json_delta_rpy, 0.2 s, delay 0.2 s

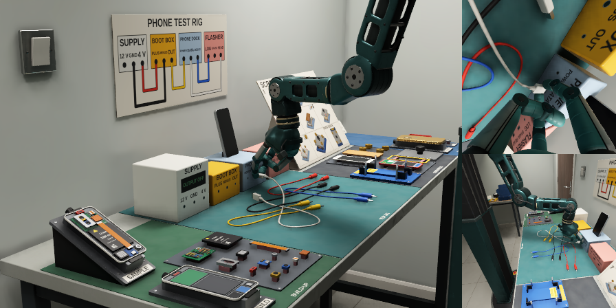R 496 -85 41, 54 2 -84, 84 4 54, 25, tips 0 30 107, 14 8 156, -14 8 156. Base. Camera -381 1265 454, 57 -79 -22, -81 -59 -1

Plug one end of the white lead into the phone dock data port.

{"arm": {"grip": 0.30, "index": {"index_x": 9.7, "index_y": 5.4, "index_z": 0.0}, "middle": {"middle_x": -8.6, "middle_y": 4.4, "middle_z": 0.0}}}
